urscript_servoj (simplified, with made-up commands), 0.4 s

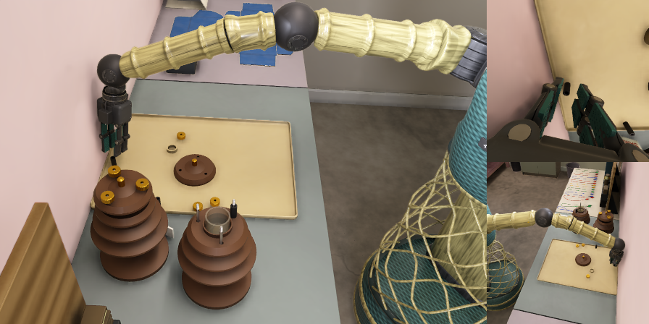R joints 105 19 -22 38 30 -63 109, 989 -606 873, 18 12 -98, -57 82 -1, 28. Torso joints 602. Base. Camera 1189 420 1765, -39 -62 -69, -87 49 5
servoj([1.8380, 0.3358, -0.3852, 0.6595, 0.5258, -1.1044, 1.9030])
rq_move(191)
set_torso([0.602])
set_base([0.000, 0.000, 0.0000])

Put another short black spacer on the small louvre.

servoj([1.8318, 0.3378, -0.3843, 0.6502, 0.5259, -1.1079, 1.9047])
set_base([0.000, 0.000, -0.0001])
